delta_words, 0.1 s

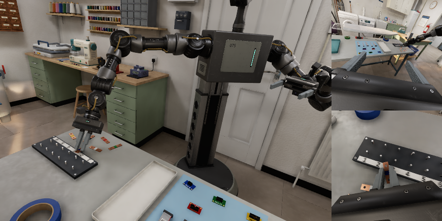R -314 466 625, -17 73 -66, -98 -16 8, 14. L 516 196 733, -87 20 -45, -46 -3 89, 110. Camera 1292, 3 40 91, 100 -8 0

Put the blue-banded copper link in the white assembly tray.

R right 7 up 23 near 6 tipaway 1 close 14 L right 0
